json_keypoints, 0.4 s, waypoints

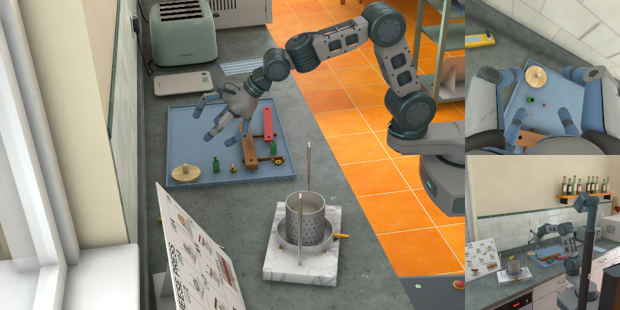R 775 23 1081, 68 -7 -73, -20 -97 -10, 95, tips 0 -56 158, 58 0 158, 0 58 158, -58 0 158. Base. Camera 664 1515 1927, 4 -85 -53, -100 -1 -6
{"arm": {"points": [692.7, 30.7, 1168.5, 786.3, 78.8, 1087.1, 763.2, -33.3, 1075.6], "thumb": [0.0, -56.4, 158.0], "index": [58.5, 0.0, 157.8], "middle": [0.0, 57.6, 157.9], "ring": [-58.2, 0.0, 157.7]}, "base": [0.0, 0.0, 0.000]}

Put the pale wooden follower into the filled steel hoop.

{"arm": {"points": [743.5, 33.1, 1091.4, 828.9, 59.7, 1002.4, 816.6, -17.9, 1002.0], "thumb": [0.0, -36.2, 158.1], "index": [40.0, 0.0, 157.8], "middle": [0.0, 38.1, 158.0], "ring": [-39.2, 0.0, 157.8]}}
